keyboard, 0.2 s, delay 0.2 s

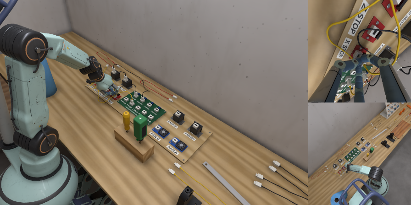R -201 769 888, 32 90 30, 60 -44 67, 3, tips 0 -2 144, 13 4 145, -12 4 145. Base. Camera 1679, 3 69 73, 100 -4 0

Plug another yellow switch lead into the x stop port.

> f2 x2
